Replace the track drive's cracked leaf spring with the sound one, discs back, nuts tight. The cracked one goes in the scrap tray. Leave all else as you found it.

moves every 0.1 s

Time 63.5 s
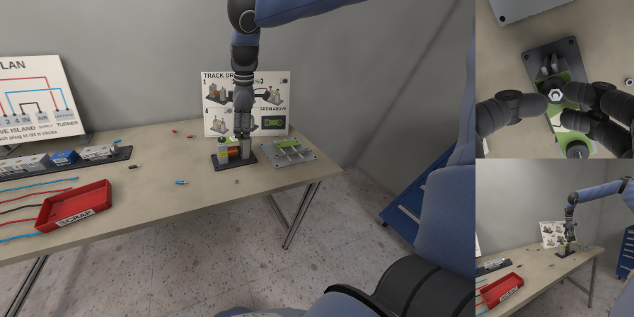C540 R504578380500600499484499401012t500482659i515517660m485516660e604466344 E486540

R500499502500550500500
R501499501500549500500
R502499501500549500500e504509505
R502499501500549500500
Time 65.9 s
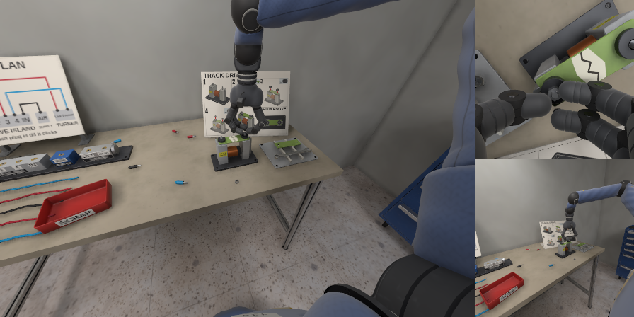C540 R506578381500600499403500524002t500485659i515513661m485507658e607471346 E486540

R496499499501451500500e496495498
R496499498501451500500e496495497
R496499498500451500500e496494497
R497499497500450500500e496494497
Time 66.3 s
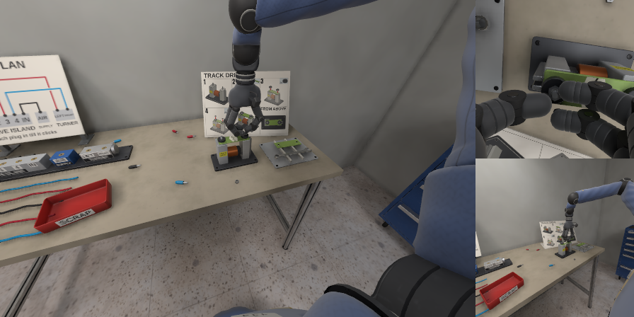C540 R505578381500600499411500454002t500485659i515513661m485507658e605468345 E486540

R497499497500450500500
R497499496500449500500e497494496
R498499496500449500500e497493494
R499499496501450500500e498493494
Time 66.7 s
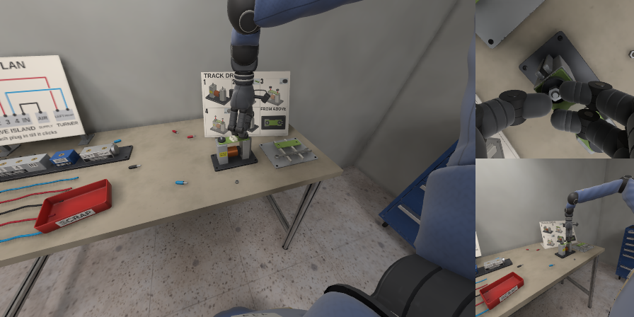C540 R504578380500600499466499406002t500486659i515514661m485507658e603464343 E486540

R499499496501450500500e499494495
R500499496500450500500e499494495
R501499496500451500500e499494494
R501499496500451500500e500494494
